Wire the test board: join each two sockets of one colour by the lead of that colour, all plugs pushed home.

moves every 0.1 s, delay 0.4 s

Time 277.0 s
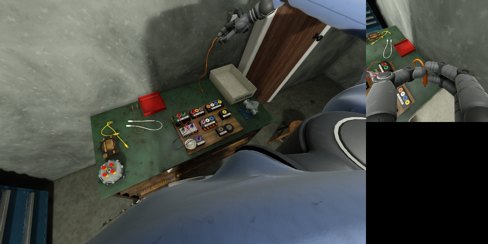C558 R553617463430569521526497597000t500487659i515504661m485512661e662554344 E476558

R478534455503500510500
R478540460503500510500
R478545468503499510500
R477550475503499510500
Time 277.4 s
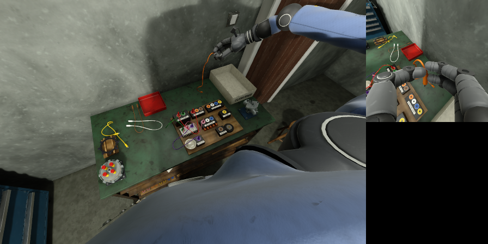C558 R545627441424561523527497596000t500487659i515504661m485512661e672554330 E476558

R478553480503500510500
R480555483503500509500
R483557483503500508500e482531524
R487557483503500508500e480533524
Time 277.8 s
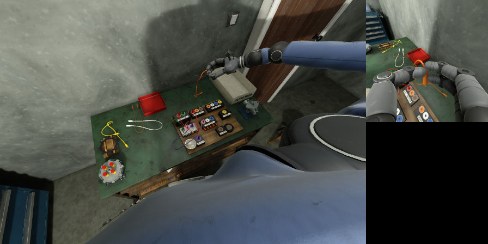C558 R535644424416549525527497596000t500487659i515504661m485512661e674556326 E476558

R492557485503501508500e479537522
R496559487502501507500
R497555490501500505500
R498548493501500502500
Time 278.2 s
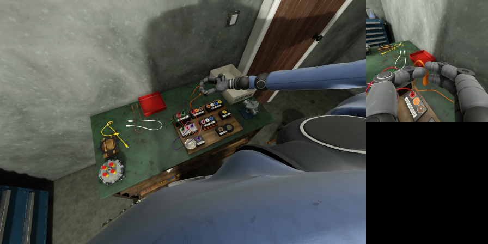C558 R526668416410536526526497596000t500487659i515504661m485512661e668567334 E476558

R499537496
R499525498
R500513499
hold
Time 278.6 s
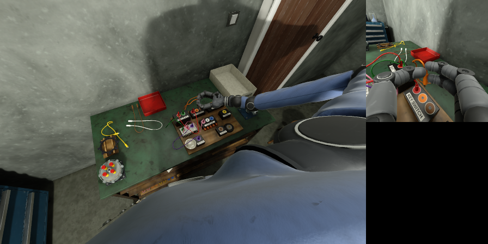C558 R523693411407526526527498596000t500487659i515504661m485512661e659583342 E476558

R500499499
hold
hold
hold
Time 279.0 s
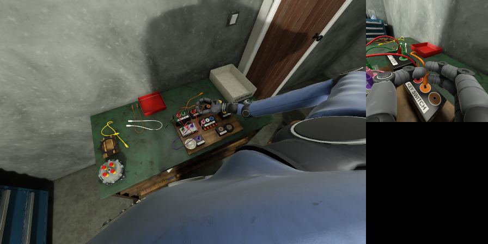C558 R523706410407525527527497596000t500487659i515504661m485512661e655592344 E476558

hold
R496499500501500499500
R494500501502500499500
R495499501
Re496500504
hold
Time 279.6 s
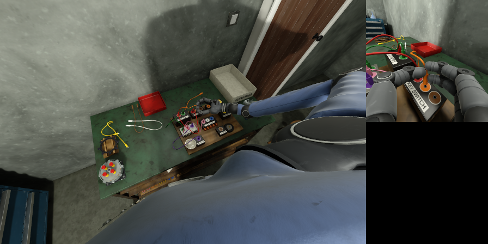C558 R523706411407526527527497596000t500487659i515504661m485512661e655592345 E476558

hold
hold
hold
R500501499498500501500
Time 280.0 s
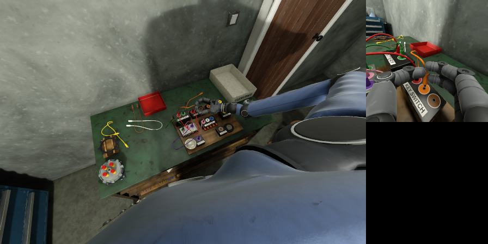C558 R522706411407526527527495596000t500487659i515504661m485512661e654592346 E476558

R500504499496501501500
R499505499
R498504500
R498503500
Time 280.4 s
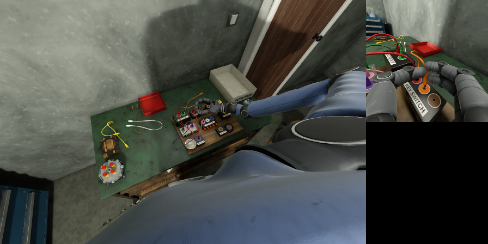C558 R522706411407526527527495596000t500487659i515504661m485512661e653592346 E476558

R498502499
hold
R500501499
R501502498
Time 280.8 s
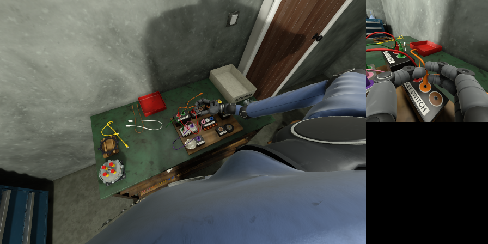C558 R521709411407526527528499596000t500487659i515504661m485512661e652594346 E476558

R503502497
R505502497
R506502497
R506502496
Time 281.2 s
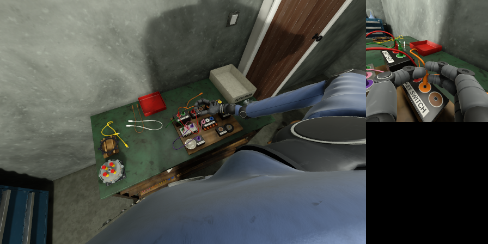C558 R521710412407526527528499596000t500487659i515504661m485512661e652595347 E476558

R506502496
hold
Rt500505497
hold
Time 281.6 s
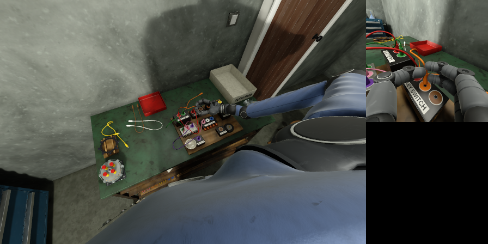C558 R522710412407526527528499596000t500486660i515504661m485511661e652595347 E476558

hold
R504501498502500507500
R505500497503500514500
R504502497503500511500
R502504497
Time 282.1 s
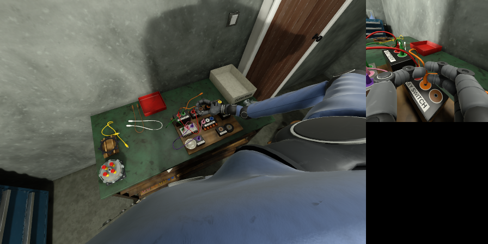C558 R523709411407525527528499596000t500486660i515504660m485511661e653595346 E476558

R501506497
R501507498
R501510498
R501510498
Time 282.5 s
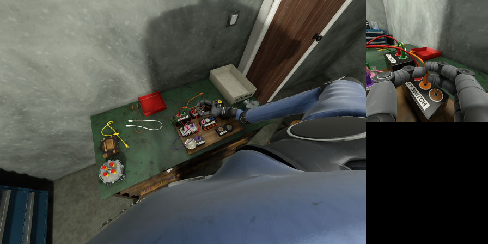C558 R524709411405512528528500596000t500486660i515504660m485511661e650602345 E476558

hold
Rt500507497i500496498m500495498
hold
Rt500508496
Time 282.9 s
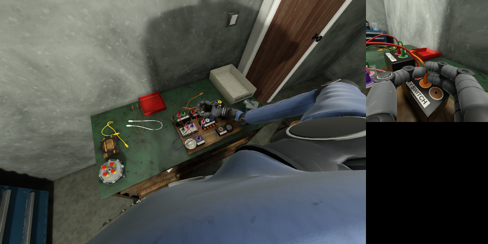C558 R524711412405511528528500596000t500486660i515504660m485511661e649605345 E476558

Rt500508495i500495497m500494497
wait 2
R500502498t500509495i500494497m500493497
R500500498
R499499499t500505496i500500498m500496497
Rt500498498i500510500m500503499
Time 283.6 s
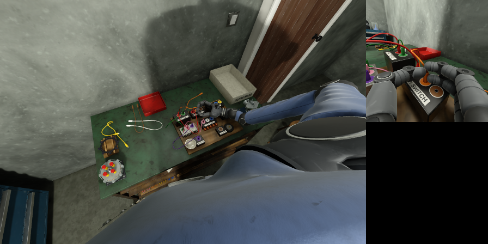C558 R524712412405511528528500596000t500486660i515504660m485511661e649605345 E476558

Rt500493498i500516500m500508499
R500500498t500492499i500516501m500509500
Rt500493501i500510501
Rt500497501
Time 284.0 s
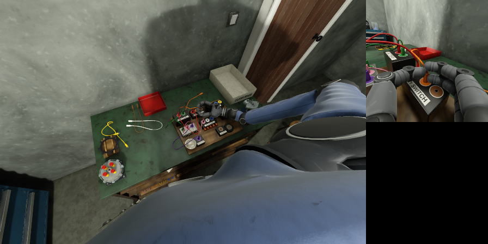C558 R524711411405511528528500596000t500486660i515504660m485511661e649604344 E476558

Ri500501500m500501500
Rt500501500
Rt500501500
hold
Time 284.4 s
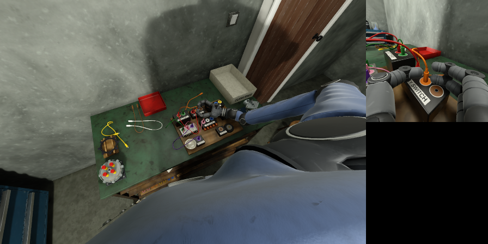C558 R524712411405511528528500596018t500479658i515520660m485519660e649605344 E476558

hold
R506486497t500498500i500501500m500501500
R513475497500499498500
R515471505503498489500
R512471516506498480500e525454492
R508480522506496475500e521461491
